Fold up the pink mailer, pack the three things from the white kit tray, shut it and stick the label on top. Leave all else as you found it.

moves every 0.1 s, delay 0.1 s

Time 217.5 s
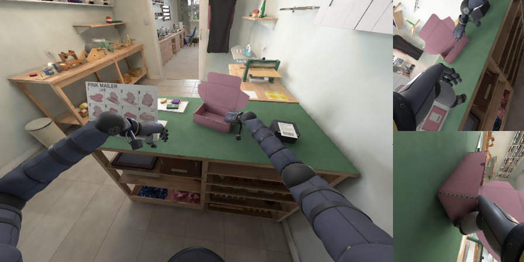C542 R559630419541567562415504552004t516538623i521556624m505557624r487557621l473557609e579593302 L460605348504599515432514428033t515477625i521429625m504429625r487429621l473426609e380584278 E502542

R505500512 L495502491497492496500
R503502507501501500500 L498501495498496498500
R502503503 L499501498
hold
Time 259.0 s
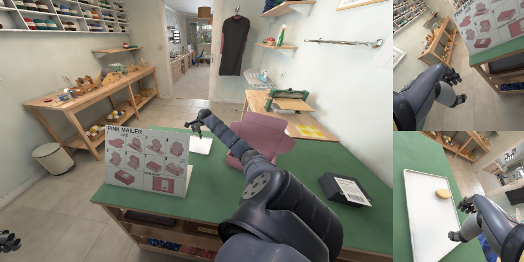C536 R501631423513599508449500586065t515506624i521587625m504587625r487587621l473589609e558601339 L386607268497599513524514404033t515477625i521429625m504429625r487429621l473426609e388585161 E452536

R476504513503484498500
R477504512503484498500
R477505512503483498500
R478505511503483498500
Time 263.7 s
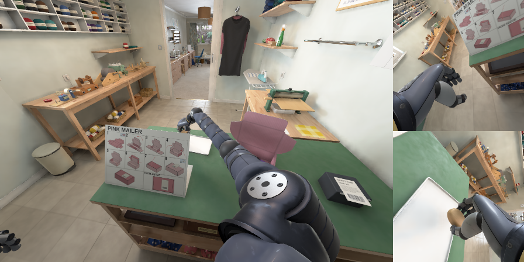C536 R482635434510596526408499539039t515521624i521576626m504574626r487570621l473571609e541596346 L386607268497599513524514404033t515477625i521429625m504429625r487429621l473426609e388585161 E452536

R534489477500503500500t500512498
R540490473499504500500t500514497i500494499m500492498
R544491471499505500500t500515497i500493499
R545492471499505500500t500516497m500491498
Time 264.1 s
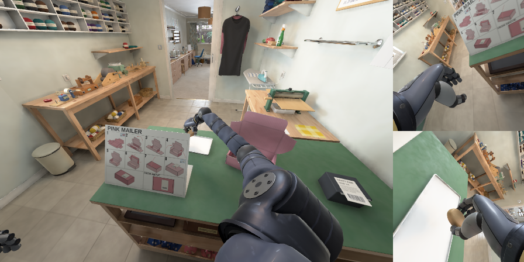C536 R494631425511596525410499543039t515521624i521576626m504574626r487570621l473571609e556598341 L386607268497599513524514404033t515477625i521429625m504429625r487429621l473426609e388585161 E452536

R545494471499505500500
R545494471500506500500
R545495470499506500500
R545495471499506500500
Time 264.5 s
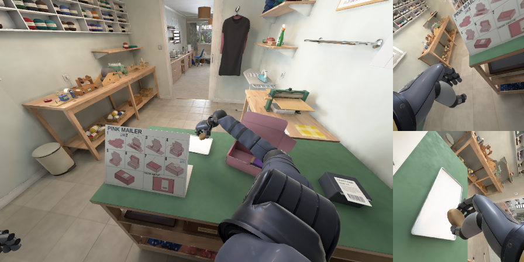C536 R513628413513596525414499550038t515522624i521576625m504574626r487570621l473571609e579595331 L386607268497599513524514404033t515477625i521429625m504429625r487429621l473426609e388585161 E452536

R546496472499506499500
R546496474499507499500
R545496475499508499500
R545497476500510499500
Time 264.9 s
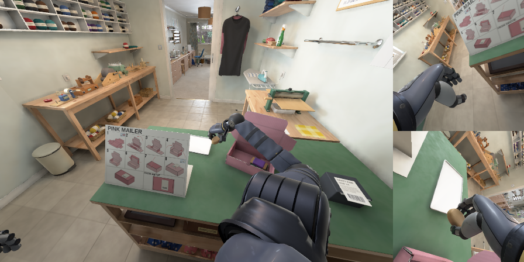C536 R532626401515596523418499558038t515522624i521576625m504574626r487570621l473571609e591599316 L386607268497599513524514404033t515477625i521429625m504429625r487429621l473426609e388585161 E452536

R545498477500511500500
R544499477499511500500
R543500478499511499500
R542508478499510499500
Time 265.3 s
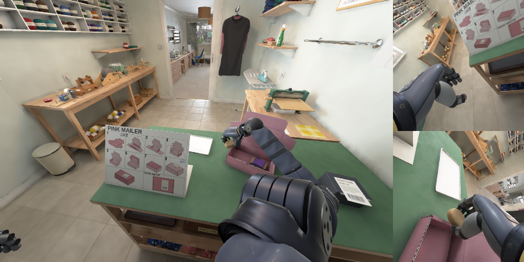C536 R551625390518596521427499569038t515522624i521576625m504574626r487570621l473571609e596604300 L386607268497599513524514404033t515477625i521429625m504429625r487429621l473426609e388585161 E452536

R539514480499509500500
R525511487500506500500t501513497i500494499m501492497
Rt501510498i500496499
R501501500m500493498
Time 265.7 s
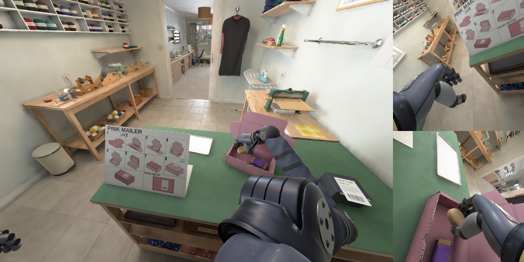C536 R566628383520596518436499577038t515521624i521576625m504574626r487570621l473571609e597608287 L386607268497599513524514404033t515477625i521429625m504429625r487429621l473426609e388585161 E452536

hold
Rt500512498
hold
R501510500
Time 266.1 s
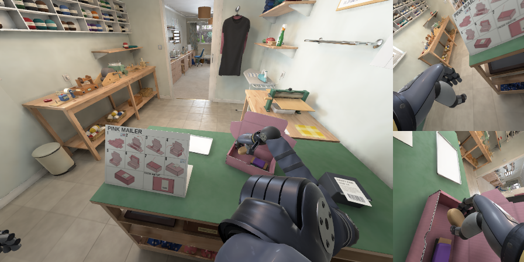C536 R566629382521596518437499577039t515521624i521576625m504573626r487570621l473571609e597608286 L386607268497599513524514404033t515477625i521429625m504429625r487429621l473426609e388585161 E452536

R504528502500499500500
R504537502
R503532501
R501524500t499513497i500495499m501493498
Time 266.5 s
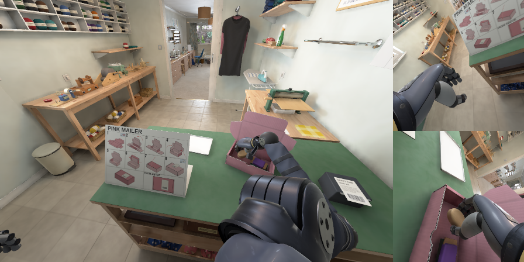C536 R567638383521596518436500577039t515521624i521576625m504573626r487570621l473571609e596610284 L386607268497599513524514404033t515477625i521429625m504429625r487429621l473426609e388585161 E452536

R500519499t499511498i500496500
R500514499
R500509500
R500505500
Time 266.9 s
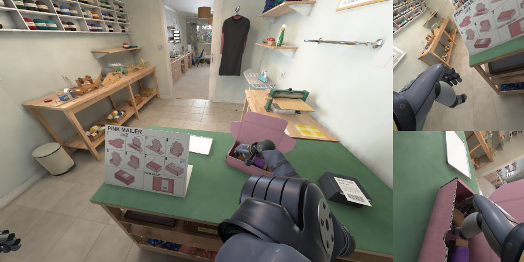C536 R568647383521596518436499577039t515521624i521576625m504573626r487570621l473571609e594613282 L386607268497599513524514404033t515477625i521429625m504429625r487429621l473426609e388585161 E452536

hold
Rt500513497i500495499
R500502500t501515497i500494499m500492498
Rt501517496i500493499
